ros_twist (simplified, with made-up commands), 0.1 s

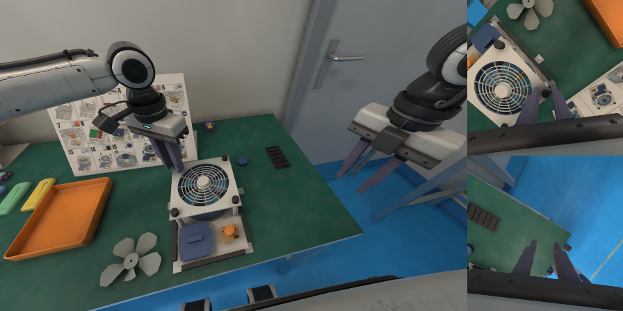R 315 -329 137, 0 0 -100, -90 -43 0, 40. L 462 106 103, 0 0 -100, 50 87 0, 27. Base. Head -10 46. Camera 149 -13 444, 68 -12 -72, -17 -99 0

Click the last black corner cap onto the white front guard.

right_twist: {linear: {x: 0.007, y: 0.008, z: -0.006}, angular: {x: 0.00, y: 0.00, z: 0.00}}
right_gripper: {position: 0.040}
left_twist: {linear: {x: -0.005, y: 0.006, z: 0.009}, angular: {x: 0.00, y: 0.00, z: 0.00}}
left_gripper: {position: 0.027}
cmd_vel: {linear: {x: 0.000, y: 0.000}, angular: {z: 0.00}}
head: {pan: 0.00, tilt: 0.00}
